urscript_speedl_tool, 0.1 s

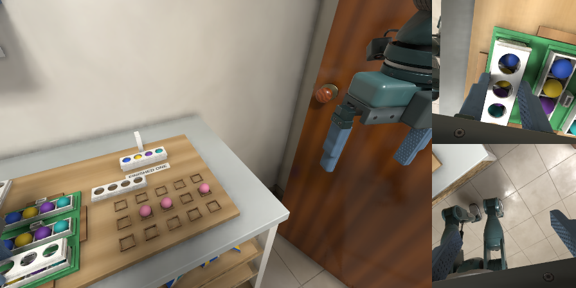R 222 194 235, 0 100 0, 99 0 12, 110. L -367 372 163, 0 100 0, -45 0 89, 36. Base. Camera 450, 0 58 81, 100 0 0

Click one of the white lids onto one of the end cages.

speedl(in_tool([0.000, 0.000, 0.000, 0.00, 0.00, 0.00]), a=5) # right
rq_move(0) # right
speedl(in_tool([0.004, 0.003, 0.043, -0.04, 0.08, -0.09]), a=5) # left
rq_move(182) # left
set_base([0.000, 0.000, 0.00])
